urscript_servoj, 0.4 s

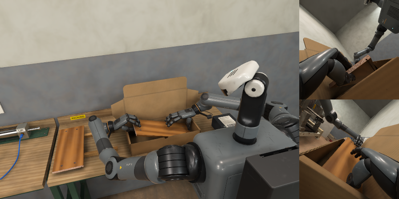R joints 57 50 -58 92 126 -46 -63, 568 13 912, 1 44 -90, 0 90 44, 96, tips 17 -30 113, 31 122 113, 6 123 115, -20 123 111. L joints 35 41 0 57 136 -102 -82, 573 253 978, -1 -88 -48, 4 48 -88, 10, tips 17 -25 123, 24 -51 125, 6 -51 124, -13 -50 121. Torso joints 630. Base. Camera -367 383 1688, 85 -19 -50, -24 -97 -5
servoj([1.0010, 0.8641, -1.0163, 1.6049, 2.1973, -0.7993, -1.0949]) # right
rq_move(0) # right
set_thumb([0.017, -0.030, 0.113]) # right
set_index([0.031, 0.122, 0.113]) # right
set_middle([0.006, 0.123, 0.115]) # right
set_ring([-0.020, 0.123, 0.111]) # right
servoj([0.6046, 0.7210, 0.0073, 0.9897, 2.3793, -1.7867, -1.4325]) # left
rq_move(230) # left
set_thumb([0.017, -0.025, 0.123]) # left
set_index([0.024, -0.051, 0.125]) # left
set_middle([0.006, -0.051, 0.124]) # left
set_ring([-0.013, -0.050, 0.121]) # left
set_torso([0.630])
set_base([0.000, 0.000, 0.0000])

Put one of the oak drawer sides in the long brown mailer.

servoj([0.9861, 0.8568, -1.0082, 1.5949, 2.2073, -0.8022, -1.1149]) # right
set_thumb([0.018, -0.028, 0.114]) # right
set_index([0.031, 0.121, 0.113]) # right
servoj([0.5751, 0.7480, 0.0019, 1.0382, 2.3626, -1.7508, -1.4031]) # left
rq_move(208) # left
set_thumb([0.016, -0.021, 0.123]) # left
set_index([0.024, -0.060, 0.125]) # left
set_middle([0.006, -0.060, 0.124]) # left
set_ring([-0.013, -0.058, 0.120]) # left
set_base([0.000, 0.000, 0.0003])
